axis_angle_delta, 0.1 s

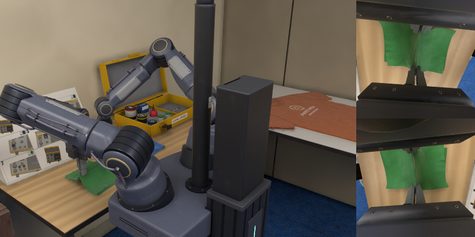R 468 -24 57, -1 14 -99, 100 5 0, 3. L 462 76 56, 0 0 -100, -100 -6 0, 4. Base. Camera -585 792 778, 58 -72 -38, -77 -63 0

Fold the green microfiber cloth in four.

right position: -0.5 0.0 3.0; rotation: -0.60 0.80 -0.05 0.1; gripper: 0.1
left position: -0.5 0.0 3.0; rotation: 0.55 0.83 -0.03 0.2; gripper: 0.0
base: 0.0 0.0 0.0
